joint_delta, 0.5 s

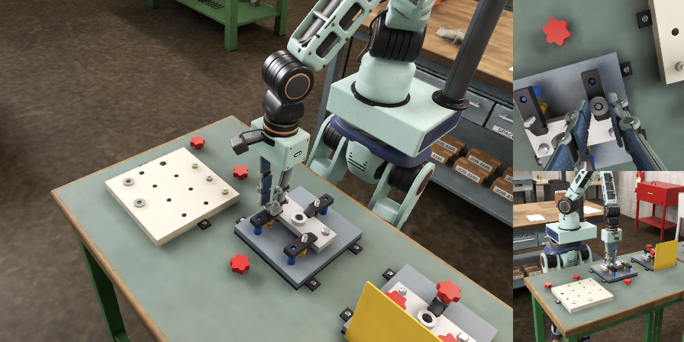R joints -36 31 -35 118 28 39 -17, 450 43 960, 0 -1 -100, -1 -100 1, 24. Torso joints 423. Base. Camera 907 434 1543, -55 -53 -65, -73 68 7

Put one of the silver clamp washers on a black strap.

R507509509502508489493476 B500500500
